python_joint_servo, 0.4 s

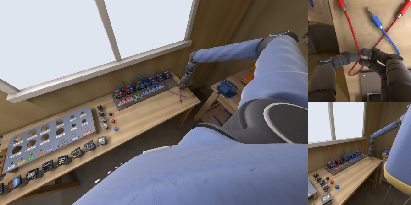R joints 82 66 -114 88 -58 -2 24, 668 -620 29, -1 1 -100, 3 100 1, 0, tips 0 -11 159, 15 11 160, -15 9 160. Torso joints 919. Base. Head -24 57. Camera 121 -38 872, 50 -22 -84, -40 -92 0
arm.servo_j([1.424, 1.149, -1.997, 1.544, -1.013, -0.043, 0.426])
arm.gripper.move(0.000)
arm.move_thumb(0.000, -0.011, 0.159)
arm.move_index(0.015, 0.011, 0.160)
arm.move_middle(-0.015, 0.009, 0.160)
torso.move(0.919)
base.move(0.000, 0.000, 0.000)
head.move(-0.411, 0.988)

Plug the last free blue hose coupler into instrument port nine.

arm.servo_j([1.382, 1.135, -1.993, 1.518, -0.966, -0.046, 0.424])
arm.move_thumb(0.000, -0.006, 0.157)
arm.move_index(0.015, 0.007, 0.158)
arm.move_middle(-0.015, 0.004, 0.158)
head.move(-0.409, 0.987)
